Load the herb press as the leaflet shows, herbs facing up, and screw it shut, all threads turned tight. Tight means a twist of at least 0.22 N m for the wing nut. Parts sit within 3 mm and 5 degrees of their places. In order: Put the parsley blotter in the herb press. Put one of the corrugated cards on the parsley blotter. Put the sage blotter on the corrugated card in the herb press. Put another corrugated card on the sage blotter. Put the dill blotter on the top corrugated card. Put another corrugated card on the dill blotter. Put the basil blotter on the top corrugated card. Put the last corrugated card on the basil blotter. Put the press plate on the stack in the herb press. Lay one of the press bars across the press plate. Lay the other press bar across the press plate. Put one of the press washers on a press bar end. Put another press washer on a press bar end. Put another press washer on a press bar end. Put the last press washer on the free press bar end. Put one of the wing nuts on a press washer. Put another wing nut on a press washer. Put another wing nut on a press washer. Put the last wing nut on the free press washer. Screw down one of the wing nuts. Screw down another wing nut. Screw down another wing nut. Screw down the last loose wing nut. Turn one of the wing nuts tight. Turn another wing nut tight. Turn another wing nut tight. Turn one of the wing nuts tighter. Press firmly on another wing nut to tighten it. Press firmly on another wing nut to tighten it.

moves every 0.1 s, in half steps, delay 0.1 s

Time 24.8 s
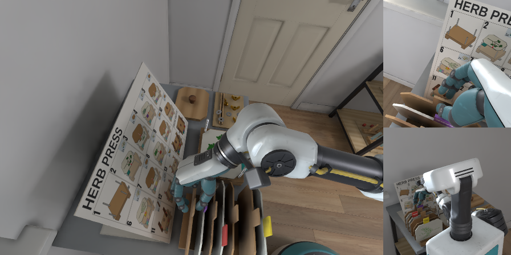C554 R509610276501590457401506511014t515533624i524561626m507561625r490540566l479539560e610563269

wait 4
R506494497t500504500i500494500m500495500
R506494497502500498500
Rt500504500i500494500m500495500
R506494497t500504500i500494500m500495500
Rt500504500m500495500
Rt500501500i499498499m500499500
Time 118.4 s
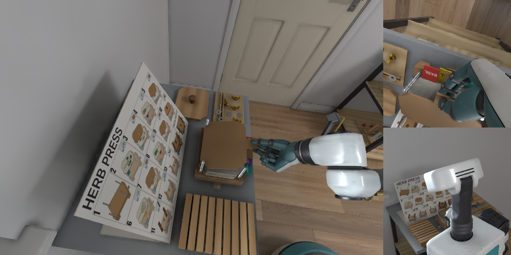C554 R560625324422534553535593492000t515541624i523554625m507554625r490542556l478542551e662602288

R502520498499500494500
R502512498499500494500
R502502498499500496500
hold
hold
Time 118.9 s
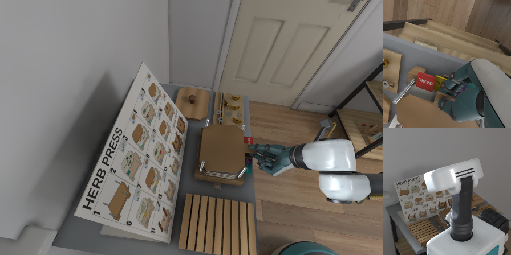C554 R560630324423536552538592492000t515541624i524555625m507554625r490542556l478542551e662602287

Rt501516494i499492497m499492496r500501499
Rt500505498i500497499m500497499r500501500
Rt500499500i500501500m500501500r500499500
Rt500497500i500503500m500503500r500499500
Rt500496500i500505500m500505500
Rt500494500i500506500m500506500r500500503l501498502
Ri499504500r500499504l500499503
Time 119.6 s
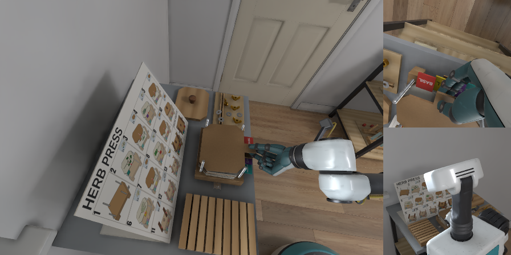C554 R560630324423537552538592492007t515537624i524560625m507558626r490542556l478542551e662602287

Ri499501500r500499507l501498506
R502498498i500499500m499502500
Rr500500504l500500503
Rr500500502l500500502
Rm500503501r500500502
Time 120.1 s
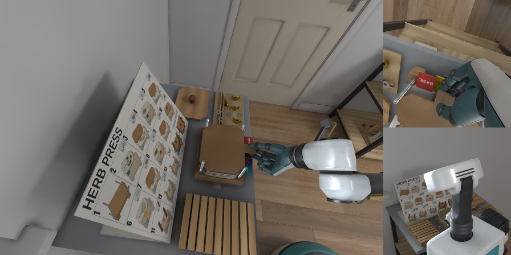C554 R560630324423537552538592492013t515533624i524561625m506560625r490540564l478540558e662602287

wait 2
R506498497m500504501
R512498496
R522494495
R528488496
R536468495498502502500m500499500
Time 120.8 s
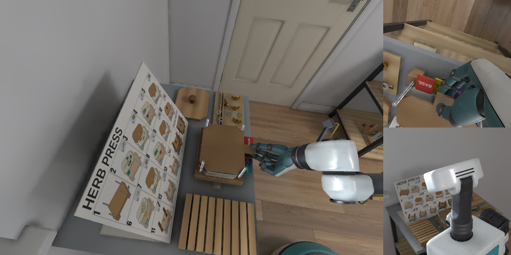C554 R563630324423537552539592492014t515533624i524561625m506563625r490540566l478539559e664603287

R544454494497508505500
R545448492491520509500m500498500
R545454492484532516500
R543466490475544524500
R543482488471552526500
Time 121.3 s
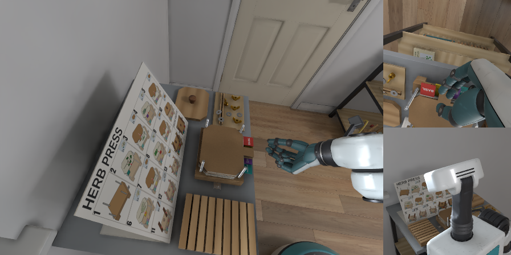C554 R573621323428535560531593482014t515533624i524561625m506561626r490540566l478539559e673599296

R540492484469554527500
R536494481471552526500
R528494484476540519500
R519496489484528512500
R509496493491514507500
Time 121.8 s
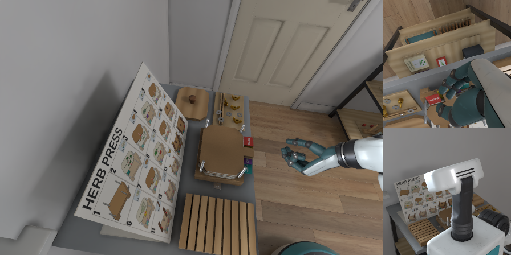C554 R584619320450539577496588453014t515533624i524561625m506561626r490540566l478539559e681595303

hold
hold
hold
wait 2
R498498498
hold
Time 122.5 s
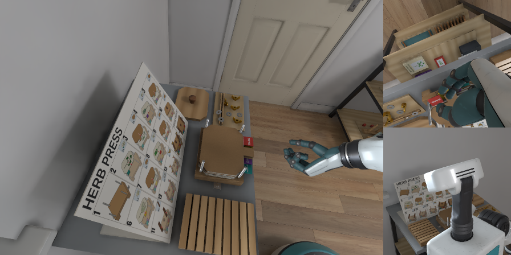C554 R585619320453541579490586450014t515533624i524561625m506561626r490540566l478539559e682594304

hold
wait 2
B499499501
B499498502
B498496503
B497495503
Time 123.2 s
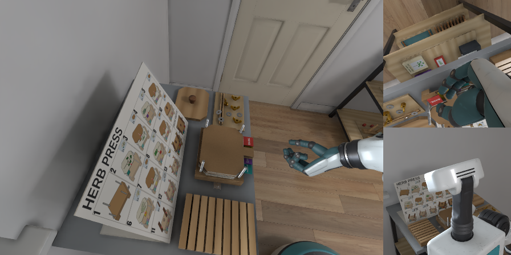C554 R585619320453541578490586450014t515533624i524561625m506561626r490540566l478539559e681595304

B496493504
B495492505
B495491507
B494491508
B493489508
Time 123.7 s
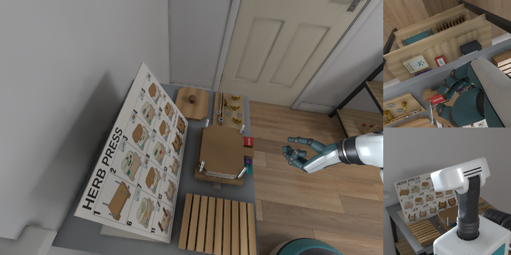C554 R585619322451541577491586450014t515533624i524561625m506561626r490540566l478539559e682594308

B492487509
B492486510
B492486511
B491484512
B490483512
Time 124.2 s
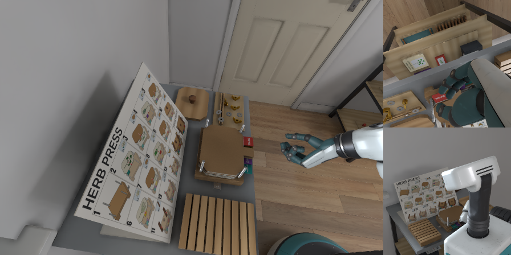C554 R584619326449541576493586449014t515533624i524561625m506561626r490540566l478539559e681594315

B489481513
B488481514
B488479515
B487478516
B487477517
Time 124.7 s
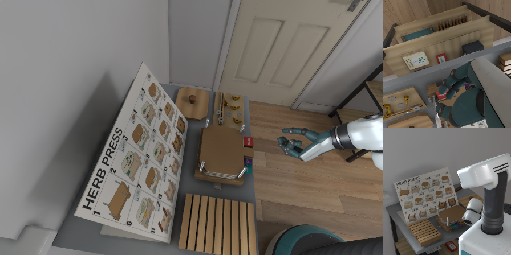C554 R583619331445541573496586449014t515533624i524561625m506561626r490540566l478539559e681595325

B486476518
B485475518
B484474519
B484473520
B484472520
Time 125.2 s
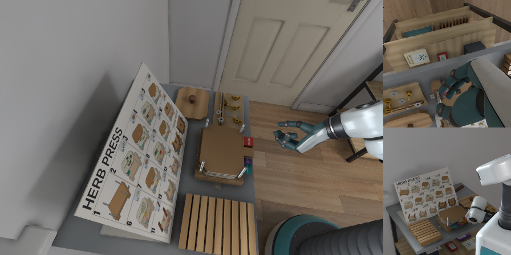C554 R581619337440541569499586449014t515533624i524561625m506561626r490540566l478539559e679595338

B483471521
B483470521
B482469522
B482468523
B481467524
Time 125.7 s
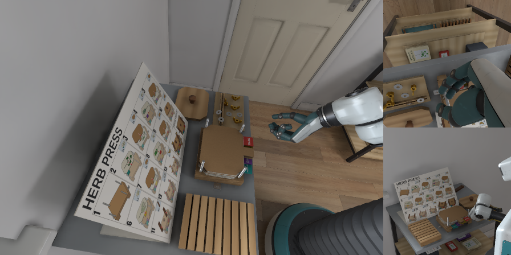C554 R579619345435541564504586449014t515533624i524561625m506561626r490540566l478539559e676595353

B481466524
B480466525
B480465526
B479464526
B479464526
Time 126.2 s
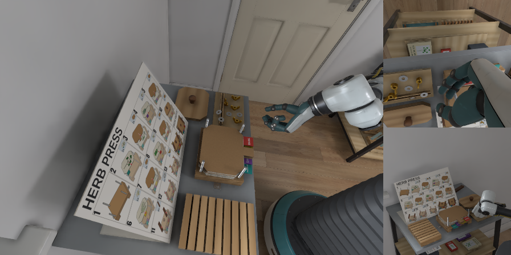C554 R575619353429540557508586450014t515533624i524561625m506561626r490540566l478539559e671595370

B479463527
B479462527
B478461528
B478461528
B477461529
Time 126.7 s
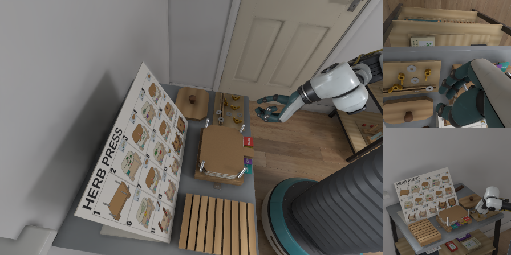C554 R570619362423541550513586451014t515533624i524561625m506561626r490540566l478539559e664595388

B477460528
B477460528
B477459529
B477460530
B477458530
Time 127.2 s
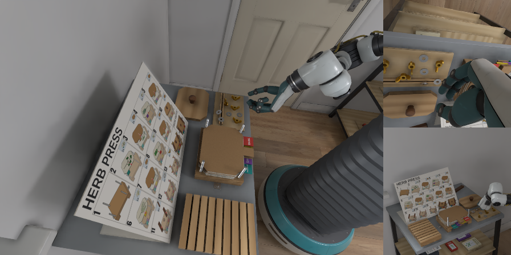C554 R564619371418541541519586452014t515533624i524561625m506561626r490540566l478539559e655595407

B476458530
B476458530
B476458531
B476458531
B476457531
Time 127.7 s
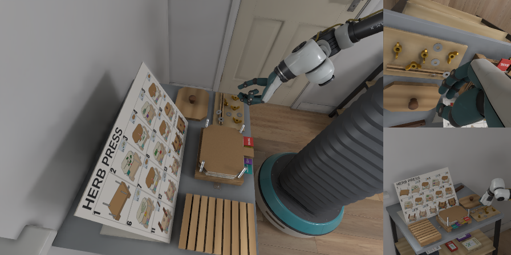C554 R556619379414541532524586455014t515533624i524561625m506561626r490540566l478539559e642595426

B476457531
B476457531
B475457531
B476458530
B476458530
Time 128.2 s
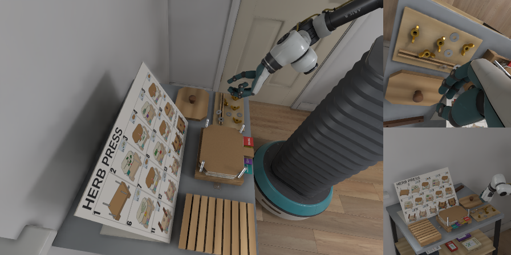C554 R547619386411541522529586458014t515533624i524561625m506561626r490540566l478539559e627595443

B476457531
B475457531
B476458530
B476458530
B476458530
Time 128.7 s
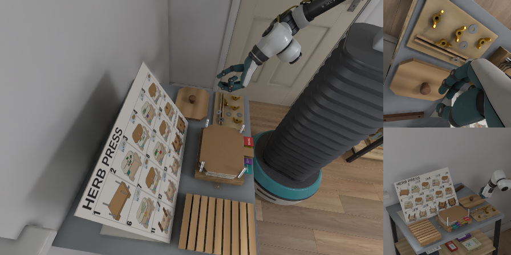C554 R538619393409541511534586461014t515533624i524561625m506561626r490540566l478539559e611595458

B476458531
B477459530
B477459529
B477459529
B477460529
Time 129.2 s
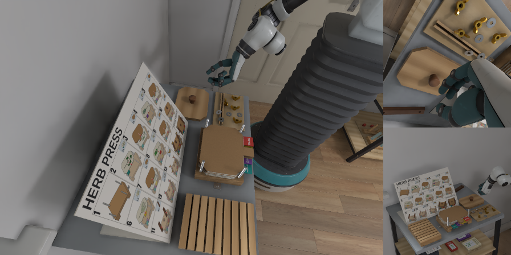C554 R528619398409541501538586466014t515533624i524561625m506561626r490540566l478539559e593595471

B477461529
B478461528
B478461528
B478462527
B479464526
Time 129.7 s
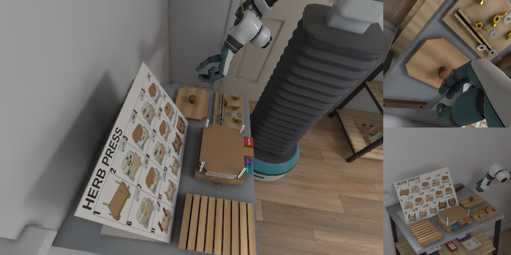C554 R518619402409541491541586470014t515533624i524561625m506561626r490540566l478539559e575595482

B479463526
B479463527
B480465526
B481466525
B481467524
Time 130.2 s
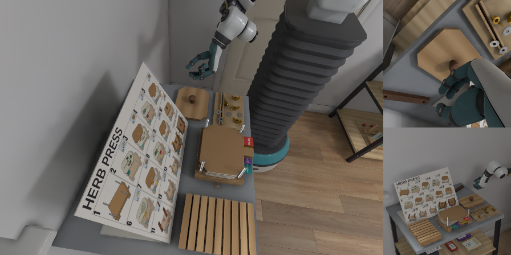C554 R509619405410541482544586474014t515533624i524561625m506561626r490540566l478539559e558595489

B481467524
B481468523
B482468523
B483470522
B483471521
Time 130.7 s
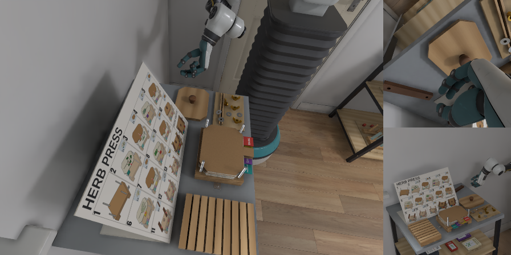C554 R500619406412541475546586478014t515533624i524561625m506561626r490540566l478539559e542595495

B483472520
B484473520
B485473519
B485474518
R501498497 B486475518
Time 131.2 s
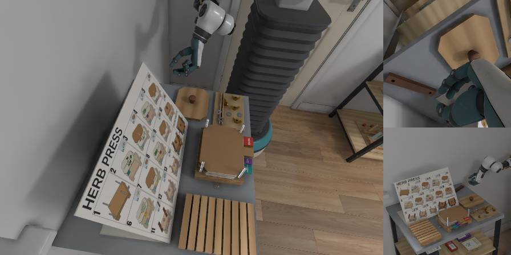C554 R493619407414540468548586481014t515533624i524561625m506561626r490540566l478539559e527595499

B487477517
B487478516
B487479515
B488480515
B489482514
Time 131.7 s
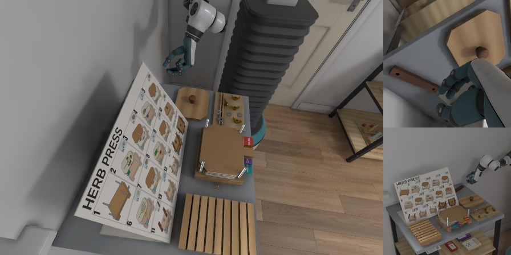C554 R487619407416541463549586484014t515533624i524561625m506561626r490540566l478539559e515595501

B490483513
B490483512
B491484511
B492486510
B493487509
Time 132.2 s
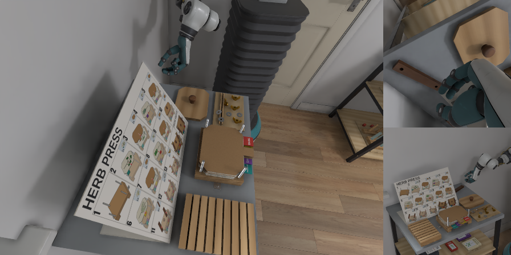C554 R482619407418541459549586487014t515533624i524561625m506561626r490540566l478539559e506595502

B493489508
B494490508
B494491507
B495492506
B496493505
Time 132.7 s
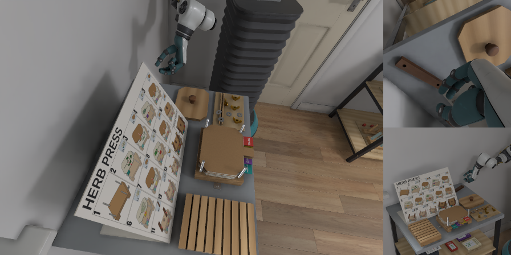C554 R480619407419541457550586488014t515533624i524561625m506561626r490540566l478539559e500595502

B497494504
B498496503
B498498502
hold
hold
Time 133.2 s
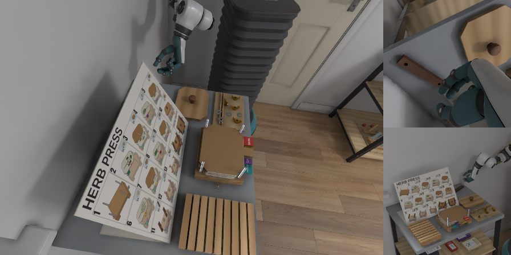C554 R478619406420541456550586489014t515533624i524561625m506561626r490540566l478539559e497595502

hold
hold
hold
hold
hold
R506500499495508497500t500495500i500505500m500505500
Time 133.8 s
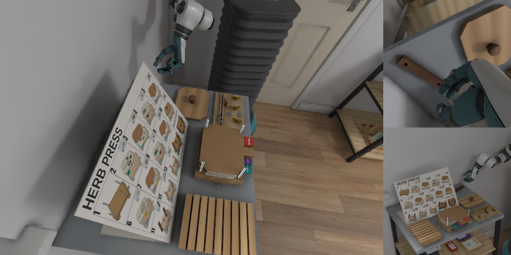C554 R478619407420541456550586489014t515533624i524561625m506561626r490540566l478539559e497595503

R512502498490518490500t500483500i500517500m500517500
R518508497484532480500t500483500i500517500m500517500
R522512496479544475500
R524516496476552470500
R527518493474556468500
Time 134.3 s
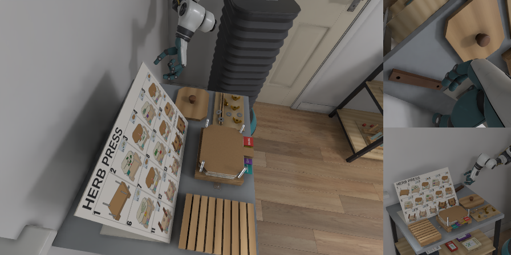C554 R482622407417548471556575465048t515516624i524579626m506579626r490540566l478539559e501598501

R529518491474556466500
R531520491474556466500
R532518488473556464500
R534518486473556464500
R536516484475556464500
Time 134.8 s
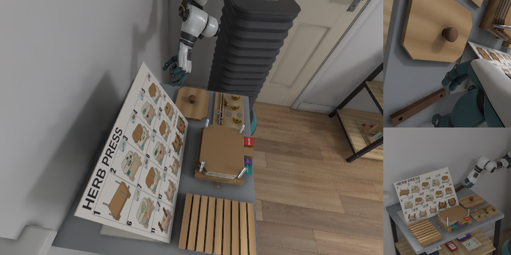C554 R489628405428569497547546424050t515515624i524579626m506579626r490540566l478539559e509602498

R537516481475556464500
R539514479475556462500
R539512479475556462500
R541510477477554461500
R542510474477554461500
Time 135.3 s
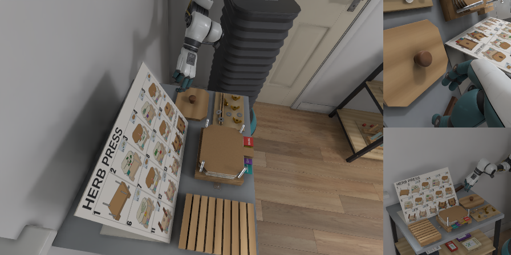C554 R500633400457590509512516402050t515515624i524579626m506579626r490540566l478539559e516606495

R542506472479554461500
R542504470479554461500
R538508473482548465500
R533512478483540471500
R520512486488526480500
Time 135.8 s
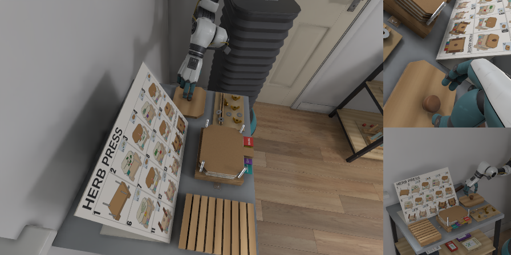C554 R511636393492600504471502404050t515515624i524579626m506579626r490540566l478539559e525609492

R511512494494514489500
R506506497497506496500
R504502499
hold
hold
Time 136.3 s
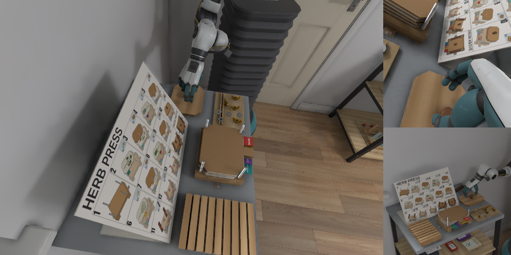C554 R513639392500600500461500408050t515515624i524579626m506579626r490540566l478539559e528610492

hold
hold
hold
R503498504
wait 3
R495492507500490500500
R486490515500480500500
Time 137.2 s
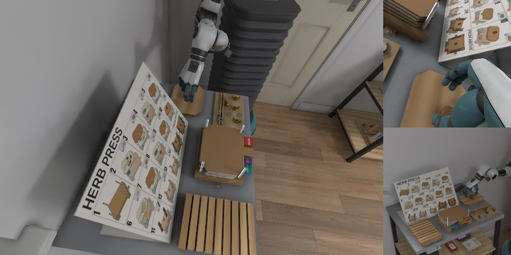C554 R513639392500600500462500408050t515515624i524579626m506579626r490540566l478539559e528610492

R479490522500470500500
R478494524500468500500
R485498519500474500500
R494504511500486500500
R501502504500494500500
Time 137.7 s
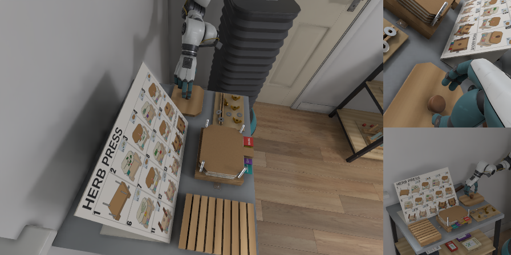C554 R508638397500600500484500401050t515515624i524579626m506579626r490540566l478539559e513605499

hold
R502498500
hold
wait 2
R502504500500498498500
R502512500500496498500
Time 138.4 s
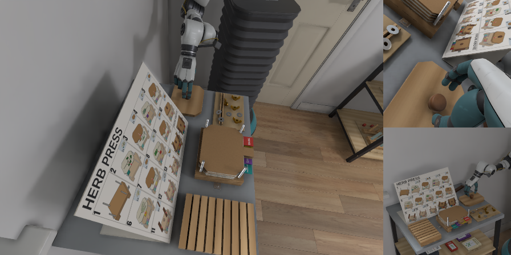C554 R508639397500600500485500401050t515515624i524579626m506579626r490540566l478539559e511604500

R500516502
R500518502
R502516500
R502514500
R502506500
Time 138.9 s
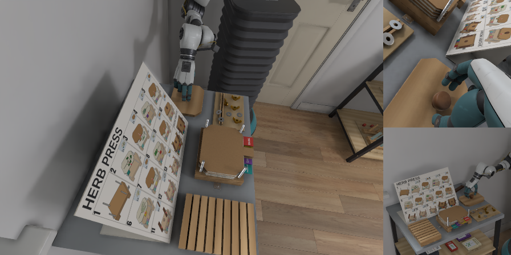C554 R508643397501600500487500401050t515515624i524579626m506579626r490540566l478539559e512604501

hold
hold
Rt500506500i500495500m500494500
hold
Rt500505500i500495500m500494500
Rt500504500i500494500m500494500
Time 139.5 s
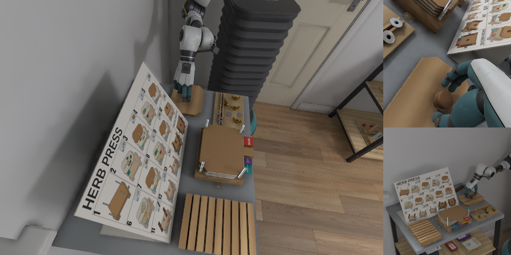C554 R508644397501600500487500401041t515519624i524576626m506575626r490540566l478539559e513605501

Ri500494500m500494500
Rt499503500i500494500m500494500
Rt499504500i500494500m500494500
Rt500504500i500494500m500494500
Rt500499500i500494500m500499499
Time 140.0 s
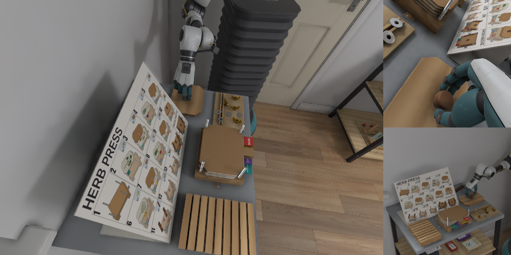C554 R508644397501600500487500401028t515523624i524567626m506566626r490540566l478539559e513605501

Rt501506499i499497499m500496498
Rt502519495i498492497m500491496r500500498l501500498
Rt502525493i498491496m500490496r500500497
Rt502523493r500500497l501500497
Ri499489497m499489496r500500497
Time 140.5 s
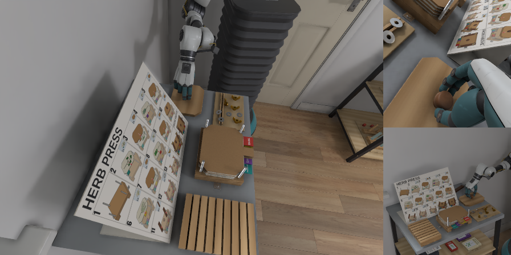C554 R508644397501600500487500401024t515525624i524564625m506564625r490540564l479539558e513605501

Rr500500497l501500498
Rr500500497l500500498
hold
Rr500501497l500500498
R502494500
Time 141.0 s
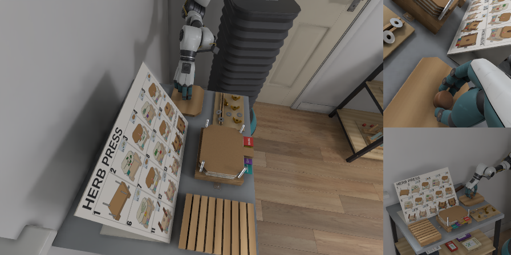C554 R508644397501600500487500401023t515526624i524564625m505564625r490540560l479539554e513605501

R502488500r500501498l500501498
R502472500
R502452500t502525492i497487496m500488495r500501499
R502428500t502528490i497486495m500486494l500501499
R502406500t502530489i497484494m500485493r499501499
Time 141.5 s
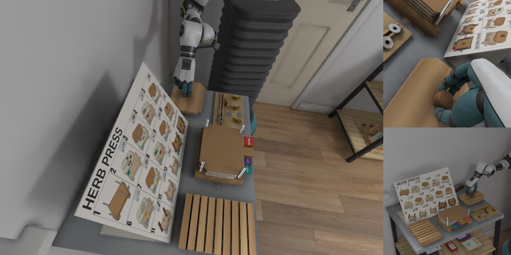C554 R508638397501600500487500401023t515526624i524564626m505564625r490542557l478540552e510604501

R504394497m500485494r499501499l500501499
R507396491
R512414476
R522438452
R532464427
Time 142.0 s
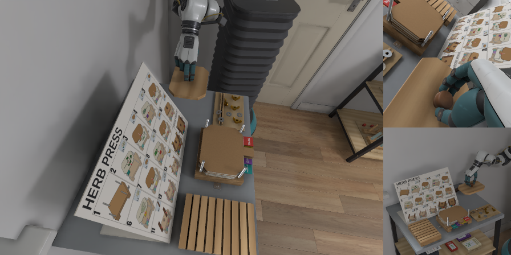C554 R509615394501600500487500401023t515526624i524564625m506564626r490543556l478542551e502597493

R541482408
R544494401
R546496401
R544496401
R544496401498498502500
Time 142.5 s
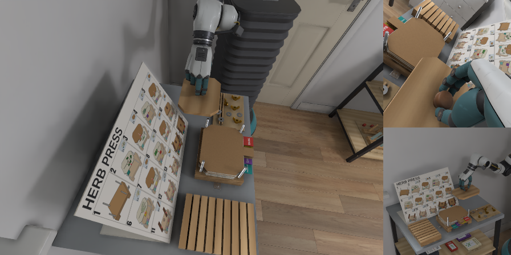C554 R519613370501600501487501401023t515526624i524564625m506564626r490543556l478542551e527601467

R544496401
R544494401
R542494401
R542496401
R541498408
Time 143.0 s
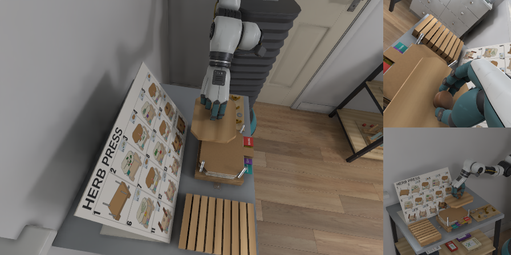C554 R530613344501600501488501401023t515526624i524564625m506564626r490543556l478542551e544589445

R535502419
R524504441
R515506467
R506506487
hold
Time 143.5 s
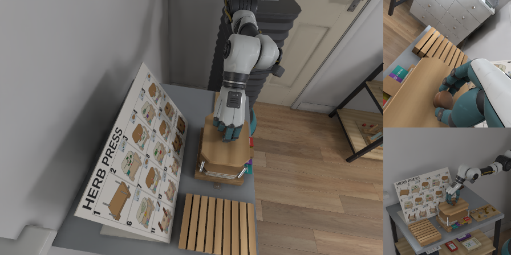C554 R537615328500600501488501401023t515526624i524564625m506564626r490543556l478542551e551571431

R500496500
hold
hold
hold
hold
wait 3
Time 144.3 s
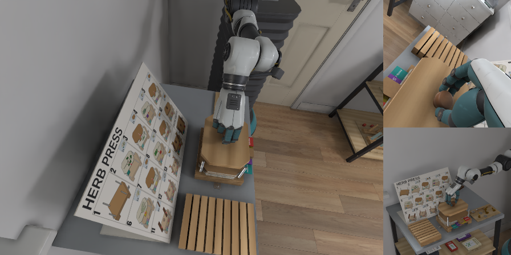C554 R537615327500600500488500401023t515526624i524564625m506564626r490543556l478542551e551570431

R503494506
hold
hold
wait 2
R505496503496500503500
R507498503495500507500
